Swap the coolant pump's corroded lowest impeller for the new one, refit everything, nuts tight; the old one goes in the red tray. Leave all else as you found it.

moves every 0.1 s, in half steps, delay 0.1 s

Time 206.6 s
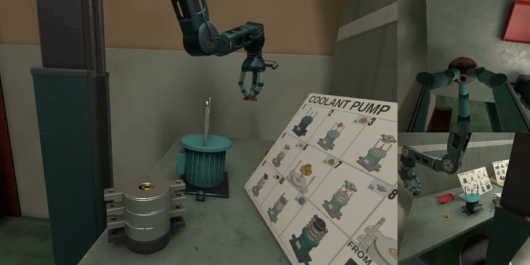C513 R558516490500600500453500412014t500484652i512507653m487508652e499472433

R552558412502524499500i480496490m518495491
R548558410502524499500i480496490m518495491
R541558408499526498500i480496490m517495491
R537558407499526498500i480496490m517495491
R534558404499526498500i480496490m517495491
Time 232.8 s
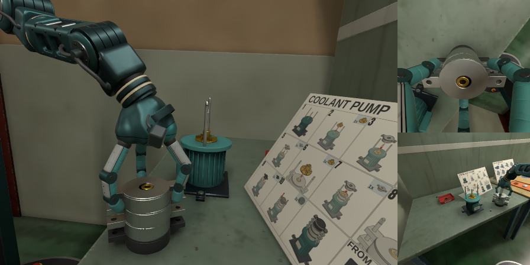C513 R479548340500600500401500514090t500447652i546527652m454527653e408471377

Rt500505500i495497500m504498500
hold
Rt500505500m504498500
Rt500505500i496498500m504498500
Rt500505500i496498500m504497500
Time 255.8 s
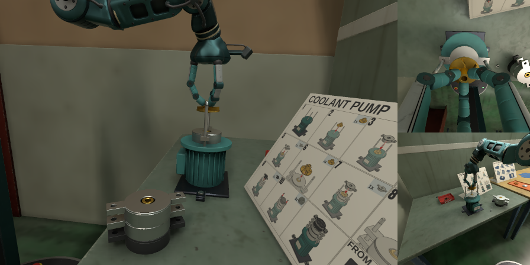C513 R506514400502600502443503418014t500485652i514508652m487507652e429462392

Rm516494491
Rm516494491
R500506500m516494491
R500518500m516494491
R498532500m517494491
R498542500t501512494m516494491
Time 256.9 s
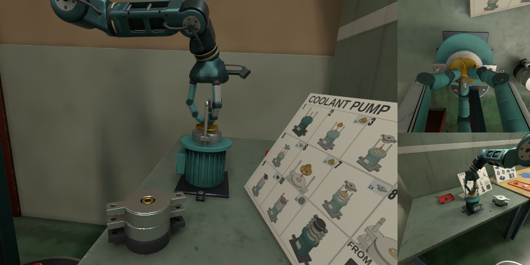C513 R505526400502600502443503418014t500485652i514508652m487507651e429462392

Rm516494491
Rm516494491
Rm516494491
Rm516495491
Rt500506497i493496497m509497496
Rt500499500i499500500m500500501
Ri501500500m499500500
Rt500499500i501501500m499501500
Rt500499499i502501499m498501499
Rt500498500i502501500m498501500
Rt500491500i507504500m493504500
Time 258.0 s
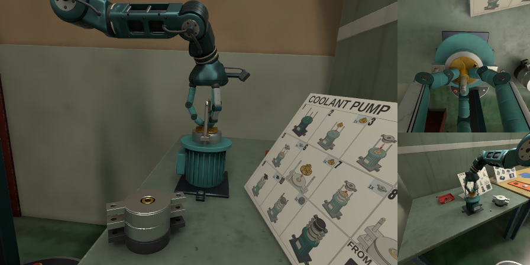C513 R505527400502600502443503418019t500482652i516509652m485509652e429462392

Rm493504501
hold
hold
Rm498501500
hold
hold
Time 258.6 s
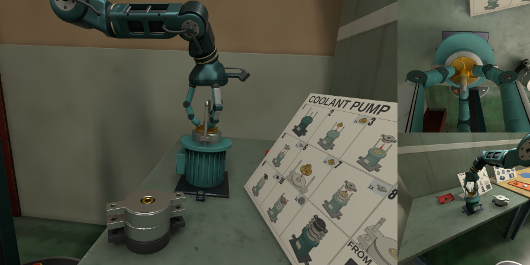C513 R505527400502600502443503418036t500474652i523513652m477513652e429462392

R500498500
R500494500498500500500
R500486500496500502500
R500476500496500504500
R502470500
R500462500
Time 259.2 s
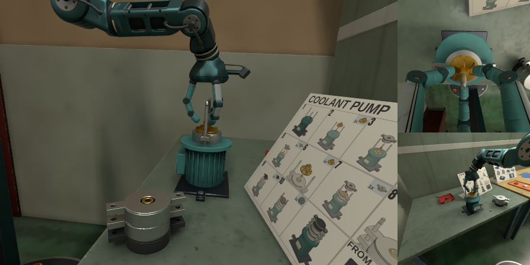C513 R505523400500600500443500418036t500474652i523513652m477513652e430462393

R500448500
R500436500
R500434500
R500444500
R500462500
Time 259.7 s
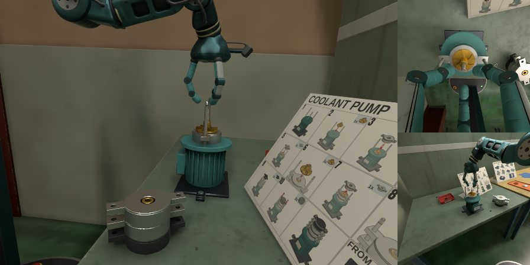C513 R505509400501600500443500418036t500474652i523513652m477513652e430461392

R500478500
hold
hold
R500500500
hold
R498500494500504500500t500494500i506503500m494503500
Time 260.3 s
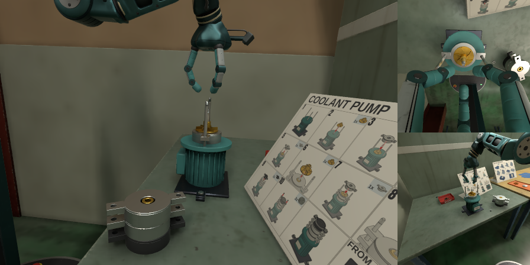C513 R505505400500600500443500418036t500474652i523513652m477513652e431461392

R494500480500510500500t500488500i511506500m490506500
R487500458500520500500t500483500i515508500m485508500
R481500438500528500500t500482500i516509500m484509500
R475500420500538500500t500484500i515509500m485509500
R472500404500546500500
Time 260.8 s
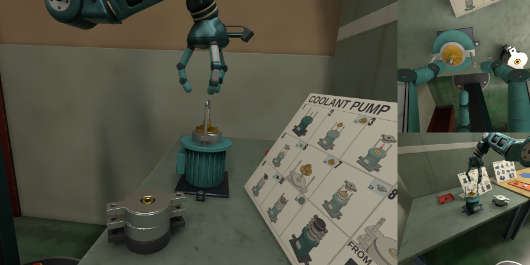C513 R502505388500600500427500432078t500452652i541523652m460523653e426464388

R468504393500550500500
R466512389498552502500
R464528395498552502500
R464544403498548500500
R463562413500544500500
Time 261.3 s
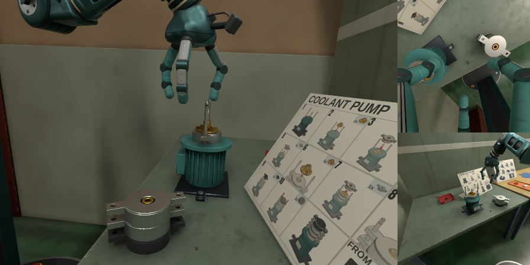C513 R492510360500600500404500471090t500447652i546527652m454526652e417468381

R463576425500538500500
R465588435498534500500
R467594443498530500500
R471588453498526500500
R475576462498522500500
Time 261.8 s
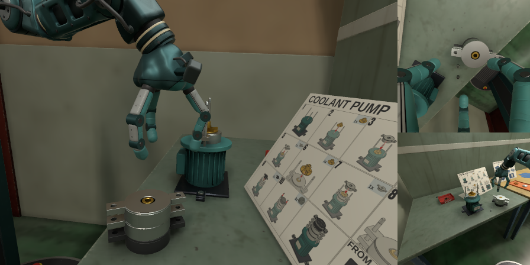C513 R483532343499600501400499502090t500447652i546527652m454527652e410471378

R480558472498516498500
R486540480498512498500
R492522490
R498508496
hold
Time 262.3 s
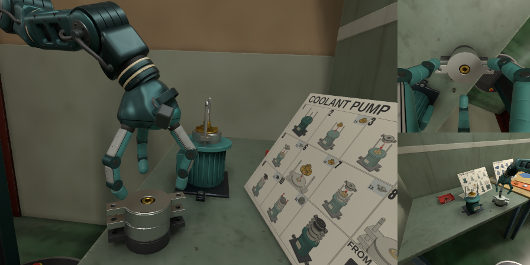C513 R480542339500600500401500511090t500447652i546527652m454527652e409471377

hold
R496516504500502500500
R492534506500504500500
R494544506500504500500
R498542502
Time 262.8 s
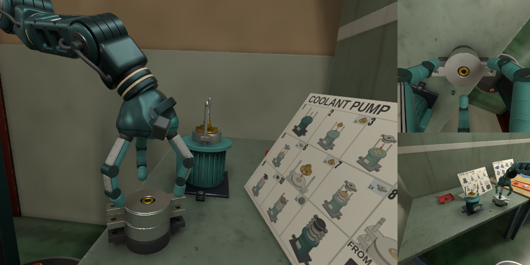C513 R479548340500600500401500513090t500447652i546527652m454527652e409471377

R500538500
R500532500
R500518500
R500506500
hold
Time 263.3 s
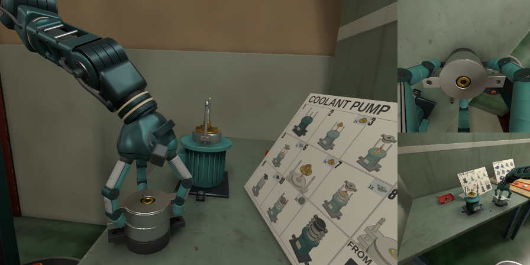C513 R479554339500600500401500513090t500447652i546527652m454527652e411469375

hold
Rt500503500i497498500m502499500
Rt500505500i495497500m504497500
Rt500505500
Rt500505500i496497500m504497500
Rt500505500i496498500m504498500
Rt500505500i496498500m504497500
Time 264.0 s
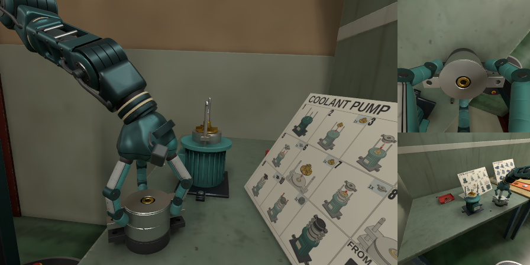C513 R479554340500600500401500513079t500453652i541524652m458524652e411469375

Rt500499500i496498500m500500499
Rt500501500i499500500m501499500
Rt500507499i492495499m509495499
Rt500515497i484491496m518489496
R500496500t500519496i478487494m523486494
R500480500i479488494
R502458502
R508432510500494500500
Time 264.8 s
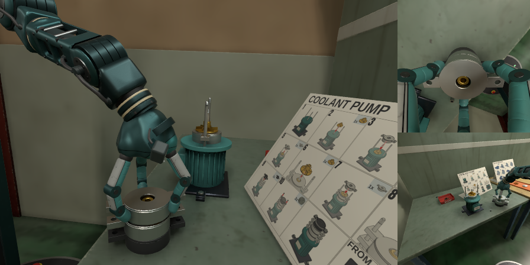C513 R479551340500600500401500513073t500455652i538522652m460523652e410471376

R514410522500488500500
R525396536500480500500
R533388547500472500500
R537388555500468502500
R537390561500466502500
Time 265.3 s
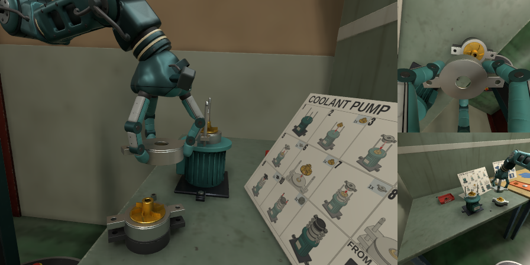C513 R486525349500600499400500494073t500455652i538522652m460523652e410471380

R541400573502460500500
R543414587502454500500
R544438601502448500500
R544458613500442502500
R542478619500440502500
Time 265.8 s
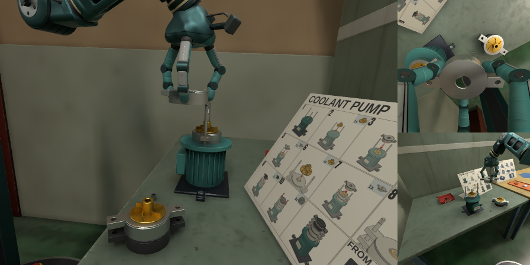C513 R497506373500600499412499452073t500455652i538522652m460523652e421467384

R540490617502444500500
R534496605502450500500
R527496584502458500500
R517498560502470500500
R511498538502482498500
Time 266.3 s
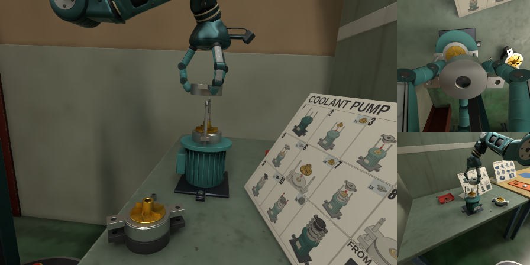C513 R505505397499600499439499421073t500455652i538522652m460523652e430461392

R506496518502490498500
hold
Rm521486494
Rm521486494
Rm521486494
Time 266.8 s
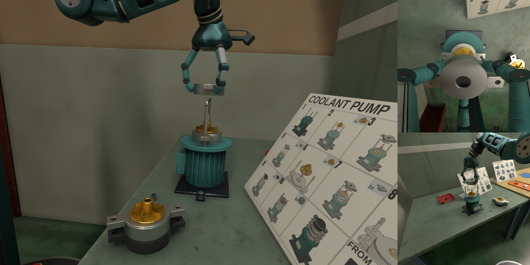C513 R506505400500600500443500418073t500455652i538522652m460523652e431460392

Rm521486494
Rm521486494
Rm521486494
Rm521486494
Rm521486494
R498498500m521486494
Rm521486494
R498504500m521486494
R500518500500502500500m521486494
R500530500m521486494
R500532500m521485494
R500526500m521485494
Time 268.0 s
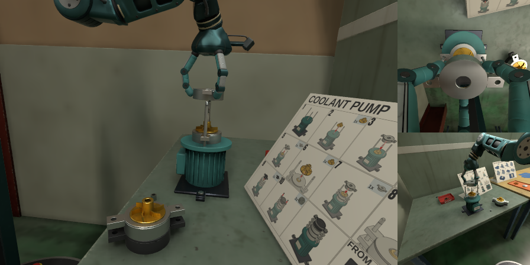C513 R506510400500600500442500419073t500455652i538522652m460523652e430461392

R500520500m521485494
R500512500m521485494
Rm521485494
Rm521485494
Rm521485494
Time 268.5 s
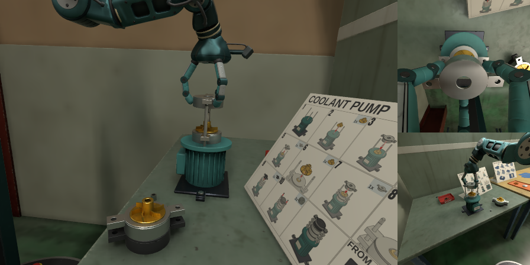C513 R506513400501600501442501418073t500456652i538522652m460523652e430461392

Rm521485494
R498500500m521485494
R498494500m521485494
R498488500m521485494
R500482500m521485494
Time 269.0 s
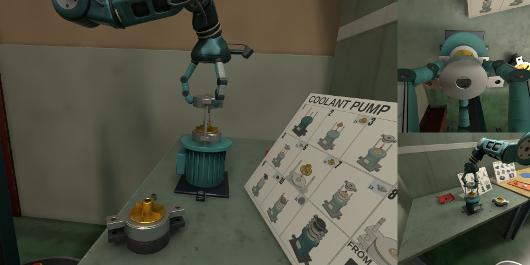C513 R506513400500600501442501419073t500455652i538522652m460523652e430461392

R500482500m521485494
Rm521485494
Rm521485494
Rm521485494
Rm521485494
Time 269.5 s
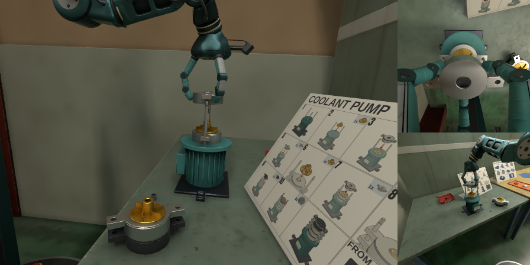C513 R505510400500600500442500419073t500455652i538522652m460523652e430461392

R502502500500502500500m521485494
R502508500500504500500m521485494
R500514502m521485494
R498514502500502500500m521485494
R498510500m521485494
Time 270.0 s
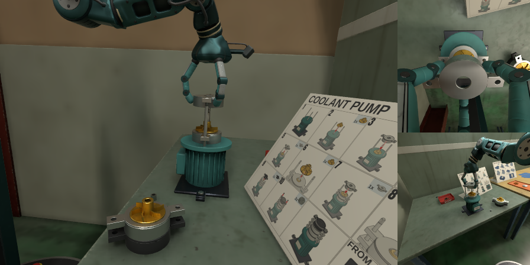C513 R506513400500600500440500420073t500455652i538522652m460523652e430461393

Rm521485494
Rm521485494
Rm521485494
Rm520485494
R500500500m520485494
R500504500m520484494
R500508500m520484494
